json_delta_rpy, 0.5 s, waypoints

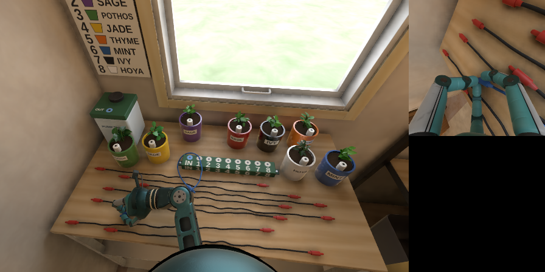R 335 316 27, -6 70 -71, 7 -71 -70, 11, tips 0 -6 144, 15 9 151, -15 9 152. Base. Head 6 48. Camera 108 9 712, 66 7 -75, 11 -99 0

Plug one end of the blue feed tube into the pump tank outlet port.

{"arm": {"position": {"x": 4.0, "y": -40.8, "z": 28.4}, "rotation": {"roll": 0.1, "pitch": -0.5, "yaw": 0.0}, "grip": 0.17, "thumb": {"thumb_x": 0.0, "thumb_y": -14.8, "thumb_z": 8.2}, "index": {"index_x": 3.0, "index_y": 2.0, "index_z": 0.5}, "middle": {"middle_x": -3.5, "middle_y": 2.3, "middle_z": 1.1}}}
